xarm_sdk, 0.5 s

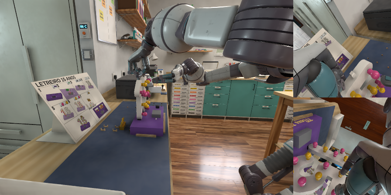R 730 -65 235, 97 9 -21, -9 100 -1, 15, tips 21 33 154, 23 82 155, 9 54 92. L 821 -24 249, 1 0 -100, -91 42 -1, 0, tips 30 -54 100, 26 -56 152, 8 -55 93. Base. Camera 683 716 354, 12 -96 -27, -99 -13 0
right.set_servo_cartesian([730.5, -64.5, 235.1, -178.1, 78.1, -173.0])
right.set_gripper_position(107)
right.move_thumb(20.7, 32.8, 154.0)
right.move_index(22.8, 82.2, 154.8)
right.move_middle(8.9, 54.1, 92.3)
left.set_servo_cartesian([821.3, -23.8, 248.9, -179.5, 0.2, -114.9])
left.set_gripper_position(0)
left.move_thumb(29.5, -54.4, 99.8)
left.move_index(26.5, -56.1, 152.4)
left.move_middle(8.1, -54.7, 93.2)
base.move(0.0, 0.0, 0.0)

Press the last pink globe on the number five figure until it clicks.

right.set_servo_cartesian([729.0, -64.0, 234.3, -178.1, 78.1, -172.9])
right.set_gripper_position(104)
right.move_thumb(21.7, 33.8, 153.0)
right.move_index(22.6, 82.2, 154.8)
right.move_middle(8.8, 54.2, 92.5)
left.set_servo_cartesian([821.1, -23.7, 249.2, -179.5, 0.2, -114.9])
left.move_thumb(29.6, -54.5, 99.2)
left.move_index(26.2, -60.6, 154.2)
left.move_middle(8.1, -54.7, 93.1)
base.move(-0.3, -0.1, 0.0)
